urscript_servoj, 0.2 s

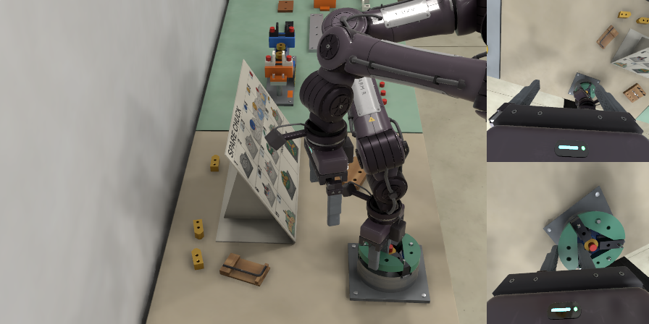R joints 81 13 -112 101 -68 -14 43, 358 -10 94, 1 0 -100, -71 -71 0, 37. L joints 124 19 -116 92 -75 31 159, 506 82 367, 0 0 -100, 0 -100 0, 110. Torso joints 890. Base. Camera 757 979 1161, -10 -79 -61, -98 16 -5
servoj([1.4174, 0.2218, -1.9607, 1.7659, -1.1851, -0.2381, 0.7455]) # right
rq_move(170) # right
servoj([2.1597, 0.3343, -2.0220, 1.6022, -1.3169, 0.5419, 2.7813]) # left
rq_move(0) # left
set_torso([0.890])
set_base([0.000, 0.000, 0.0000])

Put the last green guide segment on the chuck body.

servoj([1.4102, 0.2207, -1.9659, 1.7573, -1.1778, -0.2431, 0.7378]) # right
rq_move(193) # right
set_base([0.000, 0.000, 0.0002])
